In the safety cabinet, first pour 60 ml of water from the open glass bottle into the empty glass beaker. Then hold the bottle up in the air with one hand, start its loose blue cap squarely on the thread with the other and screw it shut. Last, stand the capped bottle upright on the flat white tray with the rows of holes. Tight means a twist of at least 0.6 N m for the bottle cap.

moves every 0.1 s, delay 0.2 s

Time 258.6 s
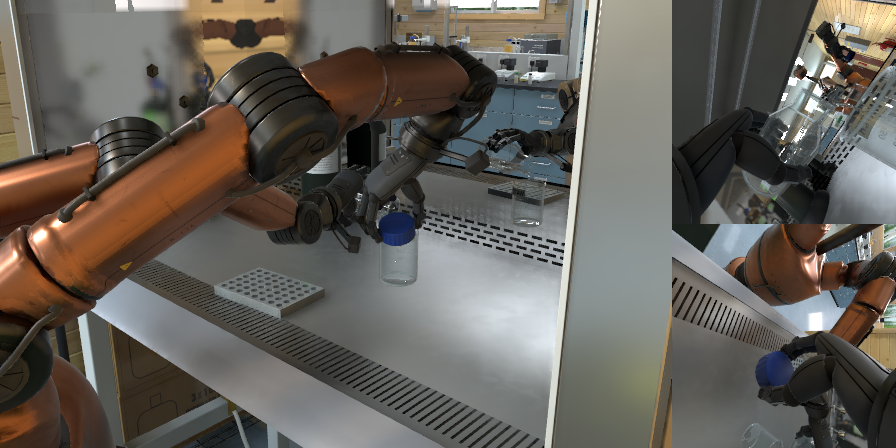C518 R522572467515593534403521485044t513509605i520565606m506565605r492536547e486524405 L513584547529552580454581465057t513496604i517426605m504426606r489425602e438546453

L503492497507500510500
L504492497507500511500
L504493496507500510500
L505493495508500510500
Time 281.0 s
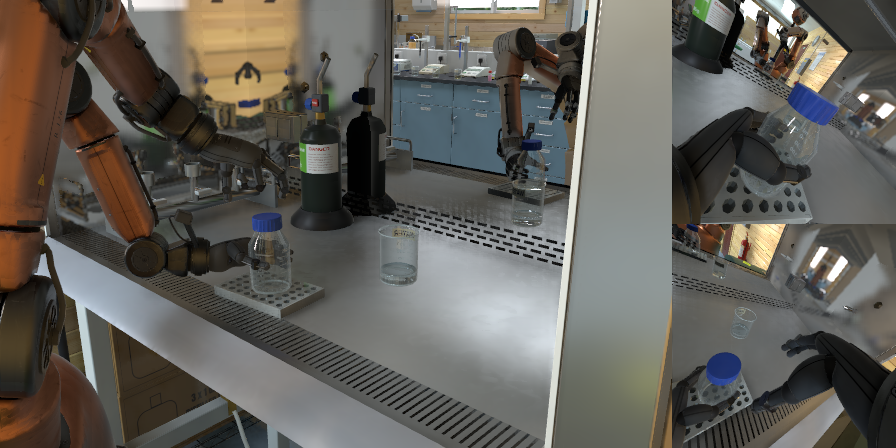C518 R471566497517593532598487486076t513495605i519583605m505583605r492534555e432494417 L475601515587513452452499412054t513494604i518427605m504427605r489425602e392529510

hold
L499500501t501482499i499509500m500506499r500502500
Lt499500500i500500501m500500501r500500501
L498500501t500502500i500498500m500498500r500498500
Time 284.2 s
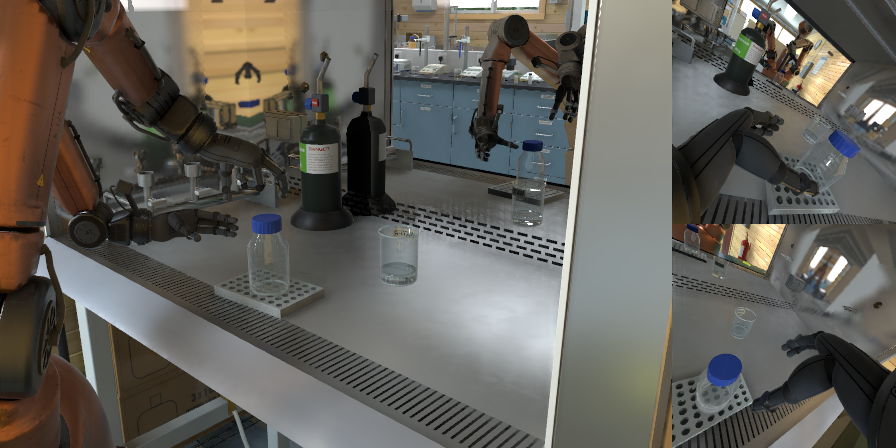C518 R471566497517593532598487486076t513495605i519583605m505583605r492534555e432494417 L447592530587513452452498412080t512511603i518410604m503410605r489410602e372519510

hold
hold
hold
hold
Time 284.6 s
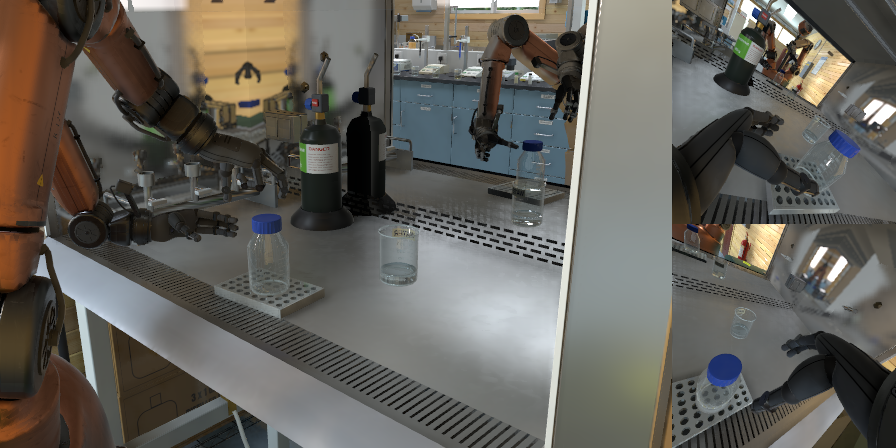C518 R471566497517593532598487486076t513495605i519583605m505583605r492534555e432494417 L447592530587513452452498412080t512511603i518410604m503410605r489410602e372519510

hold
hold
hold
hold
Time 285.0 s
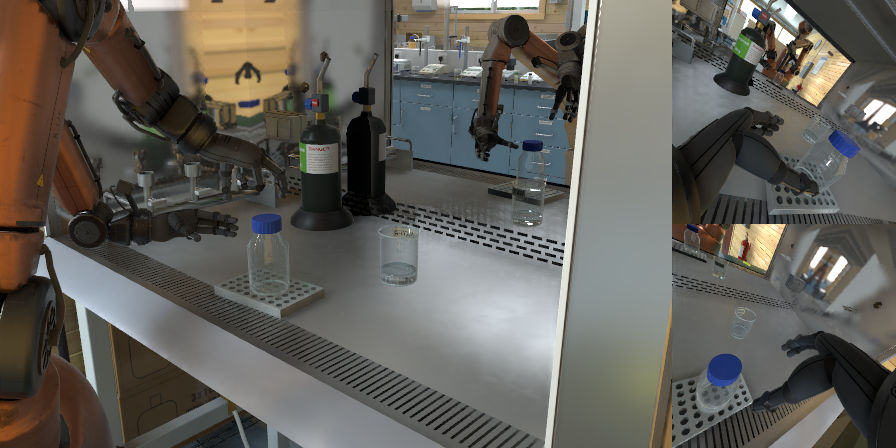C518 R471566497517593532598487486076t513495605i519583605m505583605r492534555e432494417 L447592530587513452452498412080t512511603i518410604m503410605r489410602e372519510

hold
hold
hold
hold
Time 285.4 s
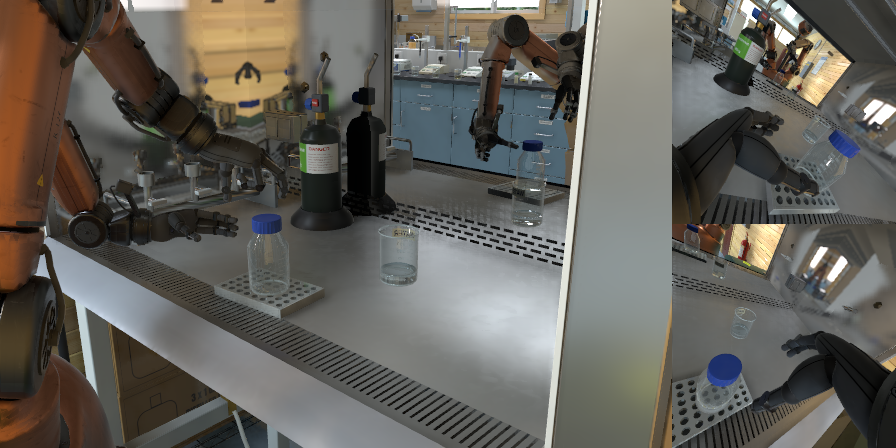C518 R471566497517593532598487486076t513495605i519583605m505583605r492534555e432494417 L447592530587513452452498412080t512511603i518410604m503410605r489410602e372519510

hold
hold
hold
hold
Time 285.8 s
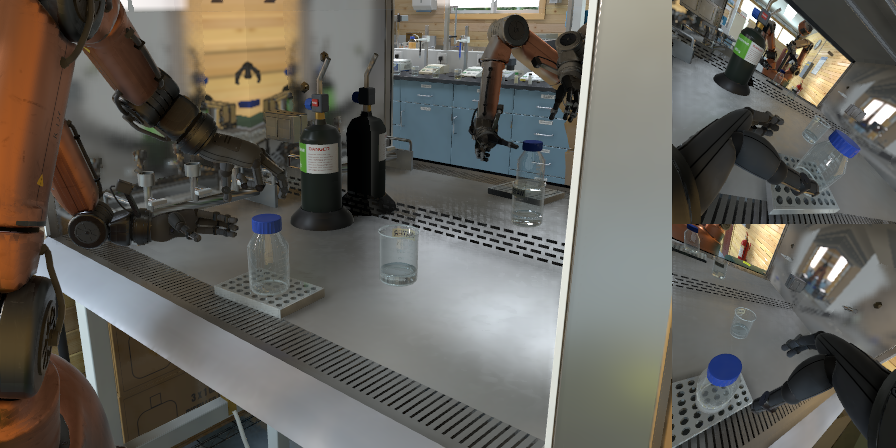C518 R471566497517593532598487486076t513495605i519583605m505583605r492534555e432494417 L447592530587513452452498412080t512511603i518410604m503410605r489410602e372519510

hold
hold
hold
hold
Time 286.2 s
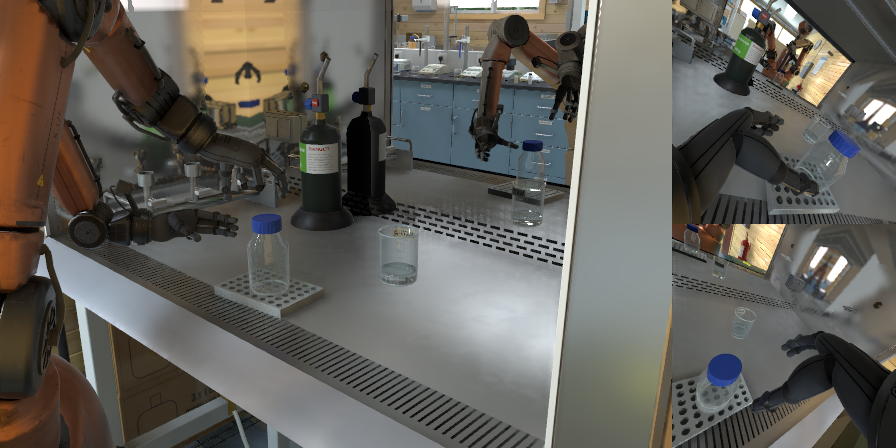C518 R471566497517593532598487486076t513495605i519583605m505583605r492534555e432494417 L447592530587513452452498412080t512511603i518410604m503410605r489410602e372519510

hold
hold
hold
hold
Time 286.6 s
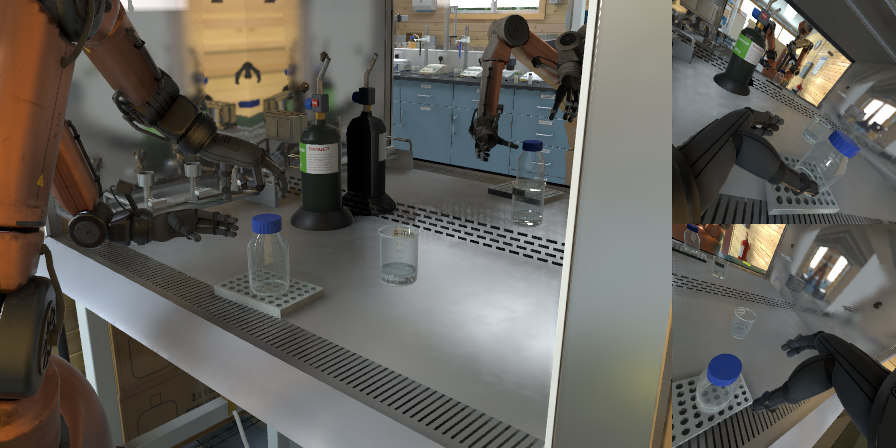C518 R471566497517593532598487486076t513495605i519583605m505583605r492534555e432494417 L447592530587513452452498412080t512511603i518410604m503410605r489410602e372519510

done
